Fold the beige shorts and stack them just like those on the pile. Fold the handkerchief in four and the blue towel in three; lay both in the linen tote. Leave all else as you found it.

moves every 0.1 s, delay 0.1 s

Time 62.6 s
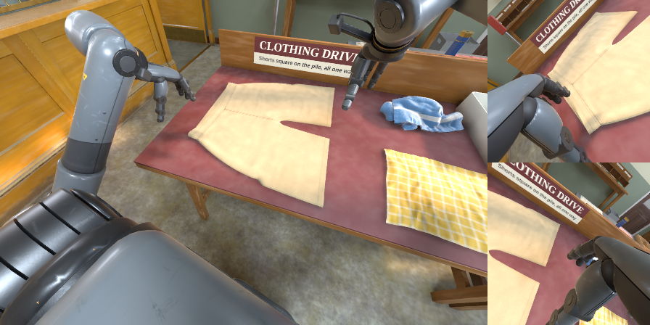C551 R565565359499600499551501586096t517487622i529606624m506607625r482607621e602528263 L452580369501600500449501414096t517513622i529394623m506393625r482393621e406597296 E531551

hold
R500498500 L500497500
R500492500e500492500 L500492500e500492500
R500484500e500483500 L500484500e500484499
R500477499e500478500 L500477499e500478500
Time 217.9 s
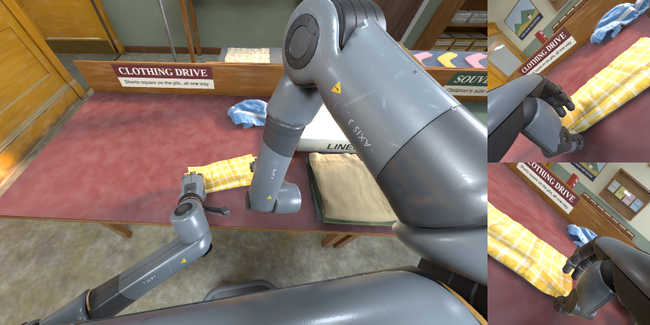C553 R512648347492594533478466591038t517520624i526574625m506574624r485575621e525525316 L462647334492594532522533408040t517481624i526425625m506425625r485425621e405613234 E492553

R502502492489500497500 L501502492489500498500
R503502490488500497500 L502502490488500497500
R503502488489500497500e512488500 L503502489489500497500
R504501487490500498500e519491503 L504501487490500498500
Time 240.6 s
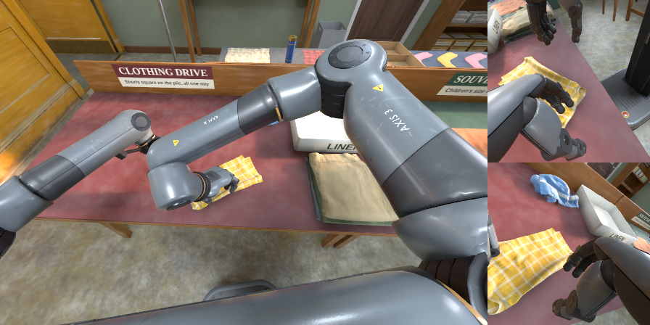C553 R480627320500600500561500579048t517515624i526578624m506579624r485579621e540541323 L440638332482592465402481499055t517489624i527418625m506417625r484417621e388580272 E492553

L498510495495496504500
L500511498
L500512500
L500512500
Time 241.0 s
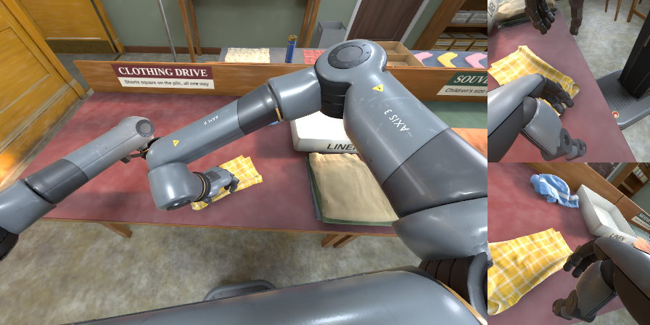C553 R480627320500600500561500579048t517515624i526578624m506579624r485579621e539541323 L439642330480589458403476495055t517489624i527418625m506417625r484417621e389581272 E492553

L500512500
L500510500
L501506500
L500502500
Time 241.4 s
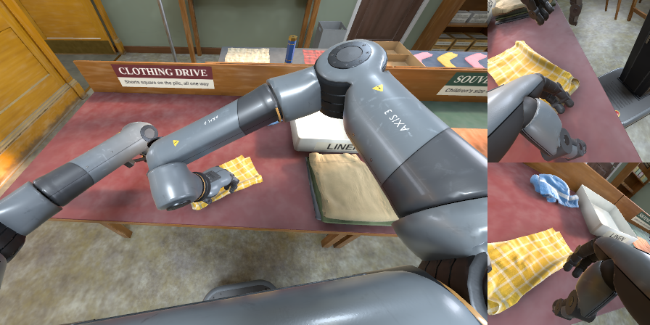C553 R480627320500600500561500579048t517515624i526578624m506579624r485579621e539541323 L439646330480589458403476496055t517489624i527418625m506417625r484418621e390582272 E492553

Lr500499500
Lr500498500
hold
L499501503
L498501507r500498500
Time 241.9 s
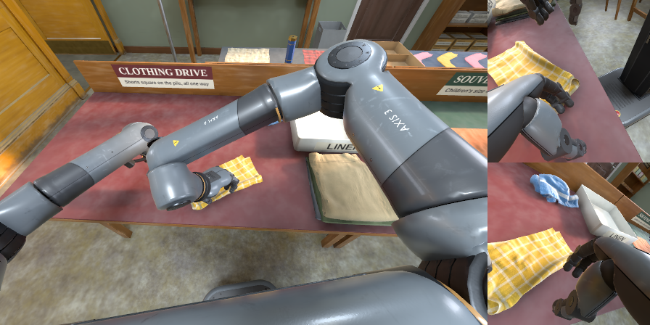C553 R480627320500600500561500579048t517515624i526578624m506579624r485579621e539541323 L439647330480589459403477496055t517489624i527418625m506417625r484418621e390583272 E492553

L497501510
L497501511r500497500
L497501512
L497501512
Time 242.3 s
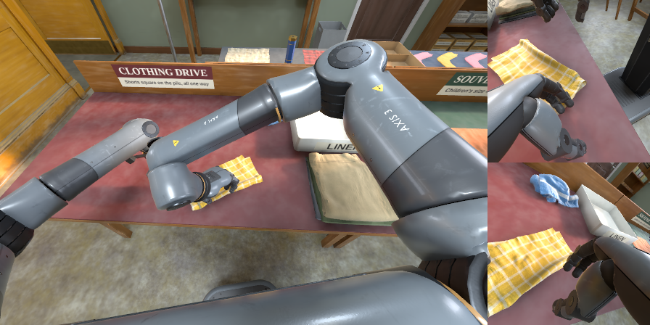C553 R480627320500600500561500579048t517515624i526578624m506579624r485579621e539541323 L438647334480589459403476496055t517489624i527418625m506417625r484418621e392583274 E492553

L497501511
L497501511r500498501
L497501510
L498502509
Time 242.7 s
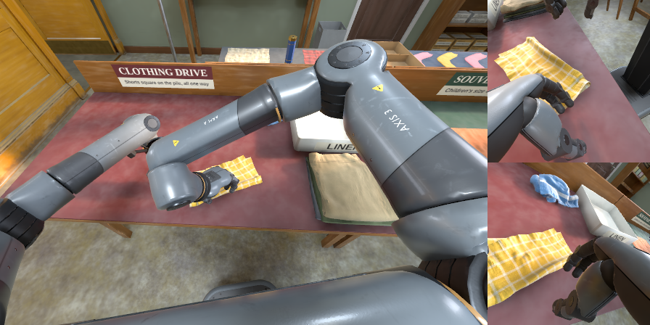C553 R480627320500600500561500579048t517515624i526578624m506579624r485579621e539541323 L437647339480589459403477496055t517489624i527418625m506417625r484417621e395583278 E492553

L498502507
L498501505
L499497504
L500491503
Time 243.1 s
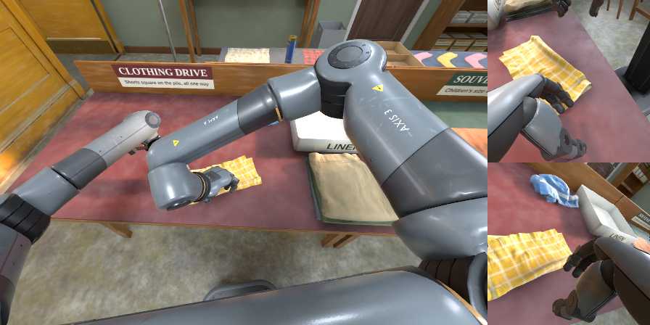C553 R480627320500600500561500579048t517515624i526578624m506579624r485579621e539541323 L436646341480589459403476496055t517489624i527418625m506417625r484417621e396582280 E492553

L500482502
L500477500r500501500
L500476500
L500479500
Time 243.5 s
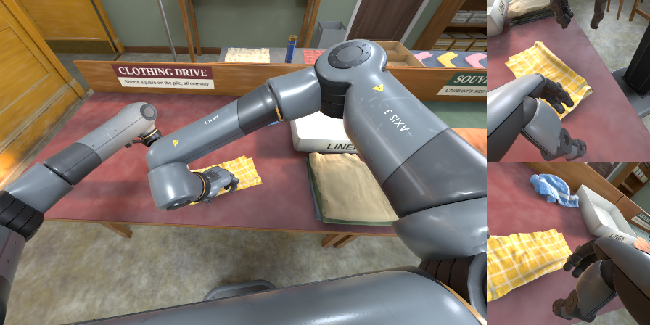C553 R480627320500600500561500579048t517515624i526578624m506579624r485579621e539541323 L436639342480589459403476496055t517489624i527418625m506417625r484416621e395580280 E492553

L500488501
hold
L500500500
hold
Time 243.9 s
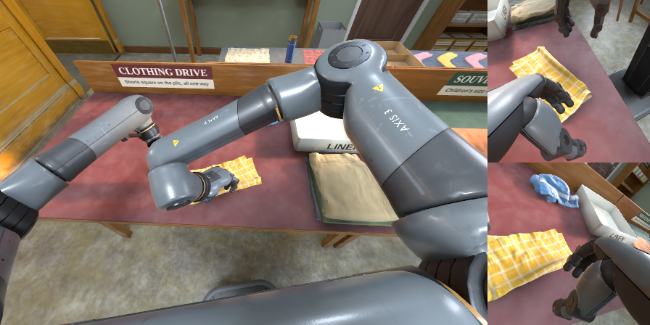C553 R480627320500600500561500579048t517515624i526578624m506579624r485579621e539541323 L436634342480589459403476496055t517489624i527418625m506417625r484417621e394578280 E492553

R500500500t500498500i500502500m500502500r500502500 L498499500
R501501505500504500500t500494500i501506500m500505500r499506500 L489495500504498498500
R501501510500508500500 L479491501507497496500
R501501513500509500500 L471488501509497495500
R501502514500509500500t500499500r500501500 L466487501509496495500e480489480
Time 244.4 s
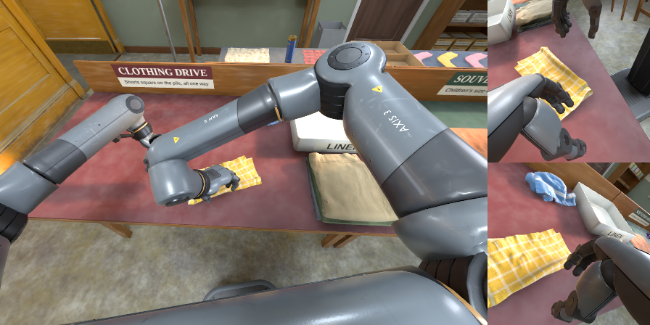C553 R480627322500600500565500576056t517510624i527583624m506583624r484583621e539542323 L431632342483591463403479492055t517489624i527418625m506417625r484417621e391577277 E492553

R502502515500509500500 L464486502508496495500
R502502516500509500500 L463485503508497496500
R501504519500511500500 L462485502509497496500
R500507521500512500500 L462485502509496495500
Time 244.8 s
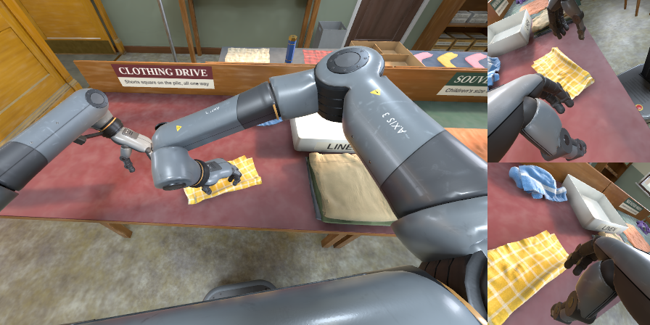C553 R481628329500600500575500566058t517509624i527584624m506584624r484584621e540543323 L417626344492596475402488485055t517489624i527418625m506417625r484417621e383573268 E492553

R500510523500512500500 L464486502509496495500
R500513525500512500500 L467487501508497495500
R500515525501513501500 L472489501508497495500
R500516523501513501500 L477491501509496496500
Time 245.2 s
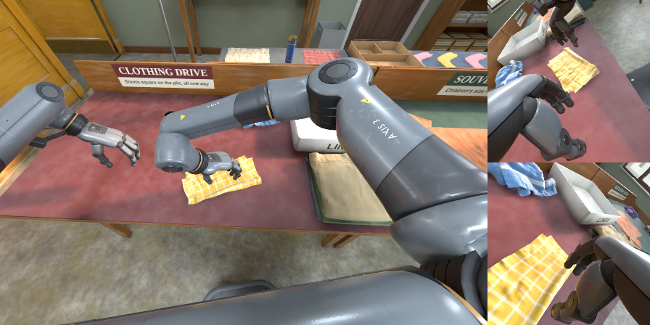C553 R481632339501600499586500551058t517509624i527584624m506584624r484584621e538548323 L401620345501599488402498479055t517489624i527418625m506417625r484417621e379570261 E492553

R500516517500512500500 L483494500509496496500
R500516511500511500500 L489495499508497496500
R500515507501507500500 L495498499505498497500
R500514503
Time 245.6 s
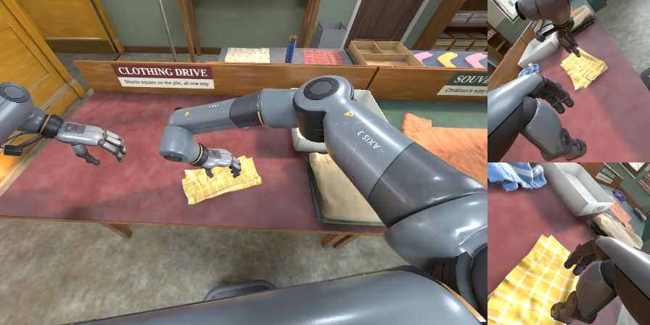C553 R480639346500600500594500534058t517509624i527584624m506584624r484584621e534554322 L394617346508600501404508474055t517489624i527418625m506417625r484417621e376569255 E492553

R500514501
R500515501
R500515501
R500514501 L500500500
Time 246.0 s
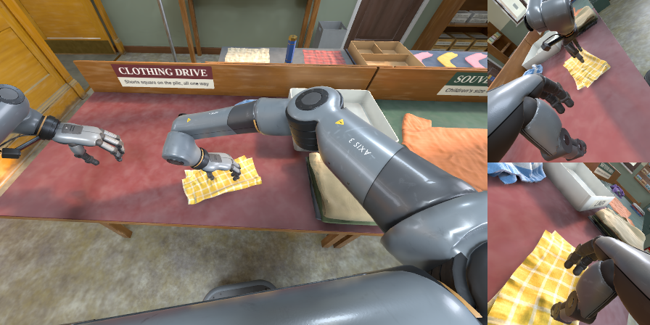C553 R480646347500600500595499532058t517509624i527584624m506584624r484584621e532558320 L393617346508600503404509473055t517489624i527418625m506417625r484417621e376569254 E492553

R500513500
R501511500
R500506500
R500502500
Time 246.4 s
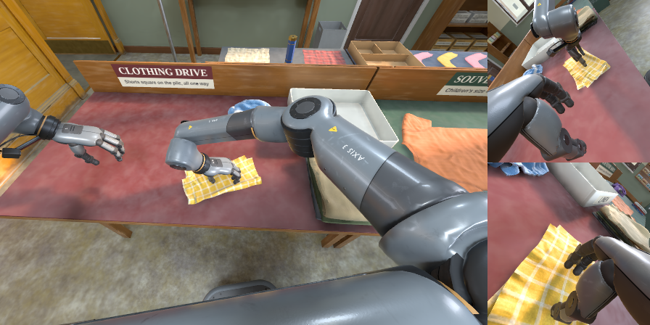C553 R480652348501600500595499532058t517509624i527584624m506584624r484584621e530562319 L393617346508600503404509473055t517489624i527418625m506417625r484417621e376569254 E492553

hold
hold
R499500500t500502500i500497500m500498500r500498500
R498501500t500508500i500495500r501494500
R498501499t501519498i499489500m500495500r501494500
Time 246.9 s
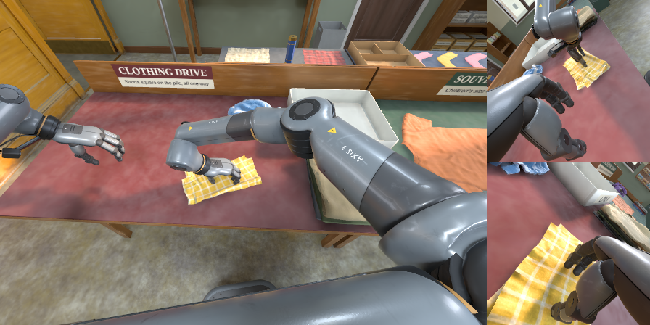C553 R480652348500600500595500532058t517510624i527584624m506583624r484584621e530562319 L393617346508600503404509473055t517489624i527418625m506417625r484417621e376569254 E492553

R498501499t503530494i499484498m500491499r500495500
R498501499500500499500t503531492i499482497m500489498r501494500
R498501499t502519495i499487498m500489499r501492500
R498500499t500503500i500495500m500492500r501490500
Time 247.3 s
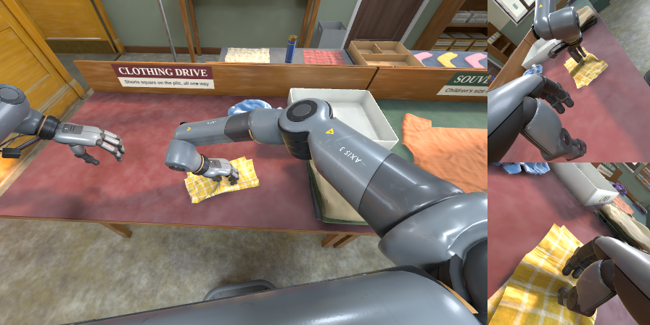C553 R479652347501600500595499532016t519538619i525566623m506574623r485577621e529563319 L393617346508600503404509473055t517489624i527418625m506417625r484417621e376569254 E492553

R498500499t499495503r501492500
R498500499t499491504i500503501m500499501r500497500 L500499500
R498500499t498487504i500505502m500501501r500501500
R498500499t499485504i501507502m500502501r500503500
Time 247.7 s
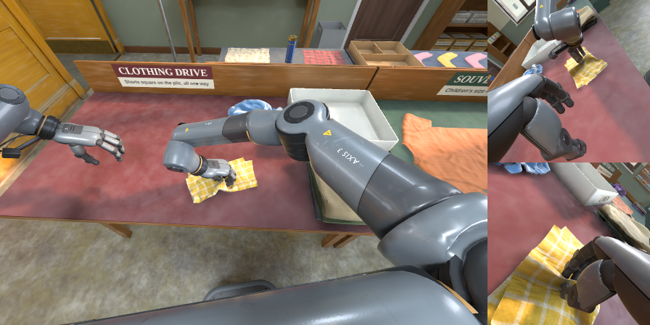C553 R478652347501600500595499532009t518539620i525562623m506567623r486567621e528563318 L393617346508600503404509473055t517489624i527418625m506417625r484417621e376569254 E492553

R498500499t499491502i500503501m500500501r500500499
R498501499t499494502i500502501r500499500
R498501499t499499501i500498500m500498500r500497500
R497501499t500502500r501494500
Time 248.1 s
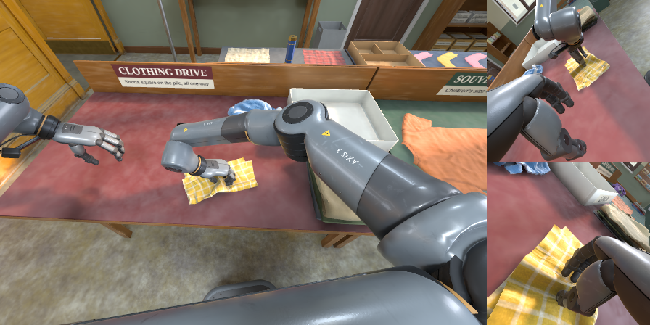C553 R477652347501600500595499532023t517529623i525567625m506568625r486568621e527563318 L393617346508600503404509473055t517489624i527418625m506417625r484417621e376569254 E492553

R497502499t501512497i499493498m500496499
R497502499t502521493i499488497m500493498r500496500
R498501499t503526489i499485495m500491497r500498500
R498500499t503520491i499488496m500493498r500498500
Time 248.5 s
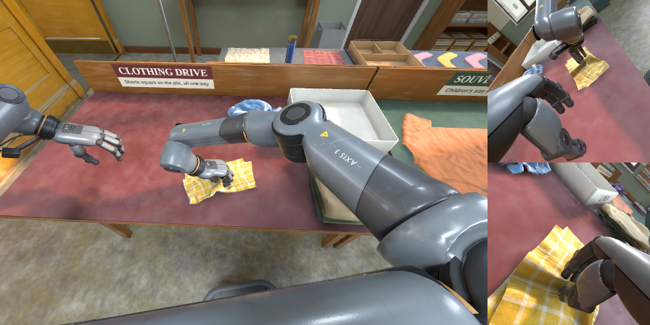C553 R476652346501600500595499532006t518540621i525560623m506564624r486562621e526563318 L393617346508600503404509473055t517489624i527418625m506417625r484417621e376569254 E492553

Rt502515493i499489496m500495498r500497500
Rt502514494m500497499r500497500
Rt502515493i499487495m500496499r500497500
R499500500t503516493i499486495m500495499r500497500
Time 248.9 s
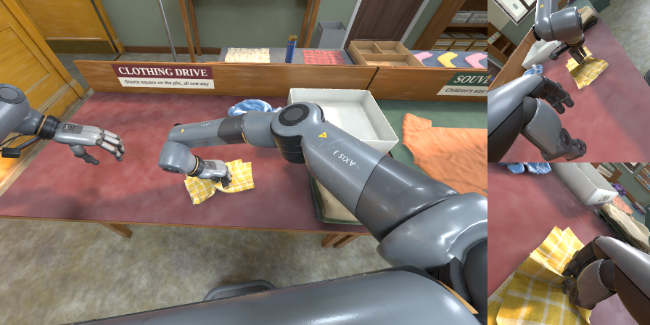C553 R476652346501600500595499532000t518547619i525559623m506558622r486559621e525563317 L393617346508600503404509473055t517489624i527418625m506417625r484417621e376569254 E492553

Ri499485495
Rt503517492m500495498r500498500
Rt503518491i499483494m500494498r500498500
hold
Rm500493498r500498500
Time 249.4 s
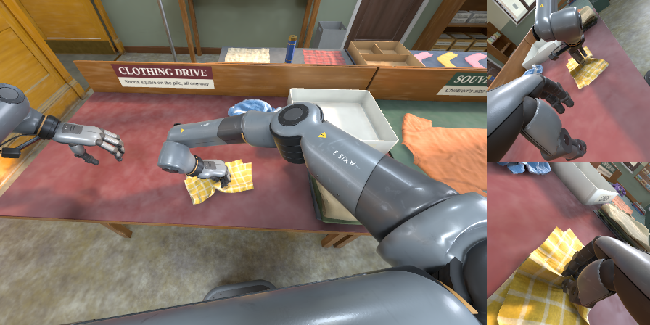C553 R475652346501600500595499532000t518547619i525559624m506557623r487555621e525563317 L393617346508600503404509473055t517489624i527418625m506417625r484417621e376569254 E492553

Rt503519490i499483493
Rm500493497
Rt503520490i499482493r500499500
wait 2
Rm500493497
Rr500499500
R500498500m500492497
R500495499
R500492500
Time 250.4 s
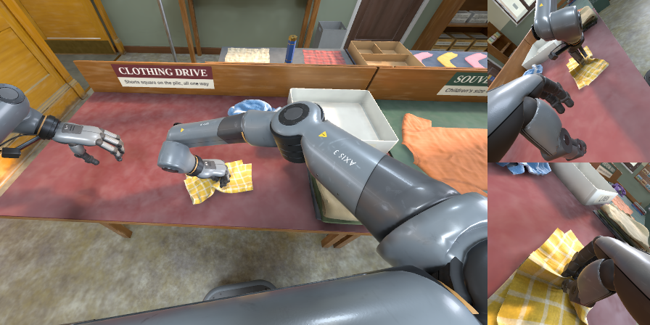C553 R475651346501600500595499532000t517546620i525558625m506557624r487553621e525563317 L393617346508600503404509473055t517489624i527418625m506417625r484417621e376569254 E492553

R501490500t503521489
R501489500
R500489500
R500488500i498482492
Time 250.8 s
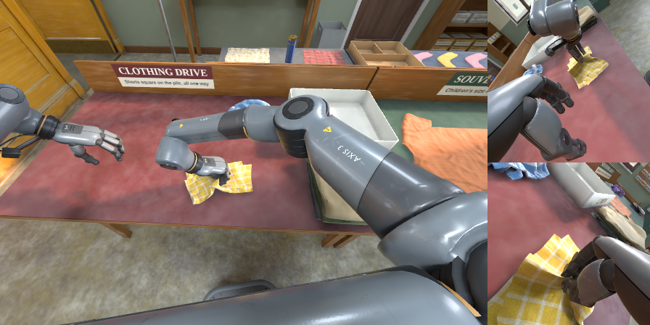C553 R475647346501600500595499532000t517546620i524558625m506556624r487553621e526561318 L393617346508600503404509473055t517489624i527418625m506417625r484417621e376569254 E492553

R500487500
R500486500
R500485500
R501484500e506494503
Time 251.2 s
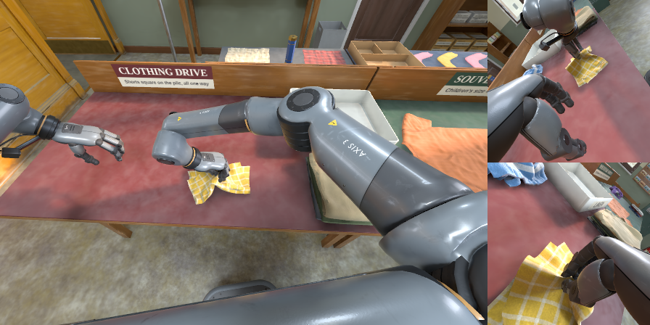C553 R475641346501600500595499532000t517546620i524558625m506556624r487553621e528557319 L393617346508600503404509473055t517489624i527418625m506417625r484417621e376569254 E492553

R502482500 Le499497500
R502481500
R502480501
R502480501
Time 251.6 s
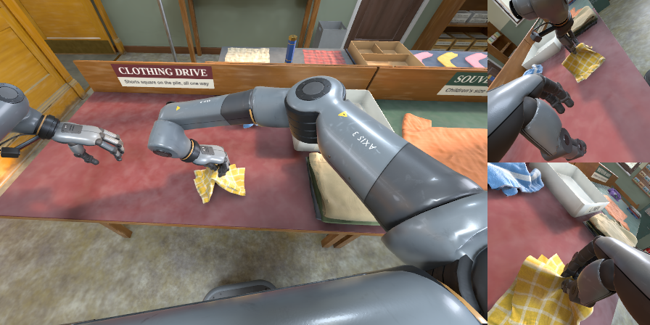C553 R476633346501600500595499532000t517546620i524558625m506556624r487553621e530553321 L393617346508600503404509473055t517489624i527418625m506417625r484417621e376568254 E492553

R502480501e504480502
R504479501500501500500e501476501
R506478502e502476501
R508476504500501499500e506477500
